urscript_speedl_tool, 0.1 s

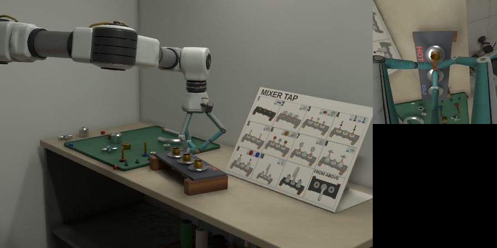R 31 489 1590, 0 100 0, -100 0 7, 12, tips 0 -13 166, 11 6 167, -10 6 167. Base. Camera 571, 0 24 97, 100 -1 0

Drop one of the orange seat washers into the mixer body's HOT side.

speedl(in_tool([0.049, -0.023, 0.058, 0.00, 0.00, 0.00]), a=5)
rq_move(255)
set_thumb([0.000, 0.000, 0.000])
set_index([0.000, 0.000, 0.000])
set_middle([0.000, 0.000, 0.000])
set_base([0.000, 0.000, 0.00])
